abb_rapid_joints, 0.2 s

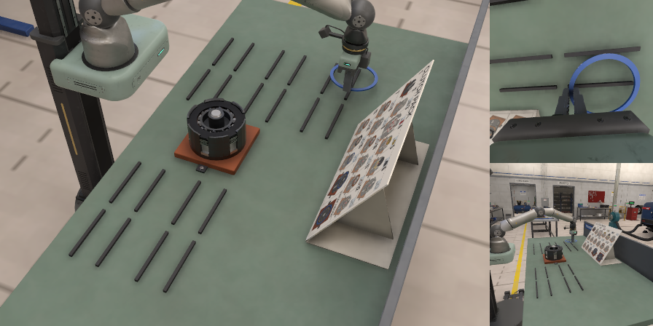R joints -11 61 1 49 -4 71 13, 727 124 45, -1 -6 -100, 1 100 -6, 8. Torso joints 520. Base. Camera 1007 -1242 1178, -28 63 -73, 92 39 -1
MoveAbsJ [-10.8,61.5,0.9,48.9,-4.0,71.0,13.1], vmax, fine, tool0;
g_MoveTo 8.1;
Set_torso [520.2];
Set_base [0.0,0.0,0.0];

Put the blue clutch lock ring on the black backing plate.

MoveAbsJ [-7.9,54.4,1.1,60.9,-3.8,65.8,10.6], vmax, fine, tool0;
g_MoveTo 0.0;
Set_base [0.0,-0.2,0.0];
